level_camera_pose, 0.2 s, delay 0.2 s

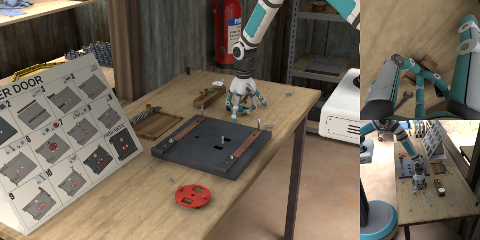R 224 700 1476, 0 100 0, -73 0 69, 10, tips 0 -13 133, 106 -35 135, 8 10 133, -7 11 133, -106 -34 135. Base. Camera 704, -1 44 90, 100 3 0
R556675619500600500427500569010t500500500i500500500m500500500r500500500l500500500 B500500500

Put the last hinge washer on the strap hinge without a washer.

R556673619500600500427500569000t500504497i491503507m497497497r502497497l510503507
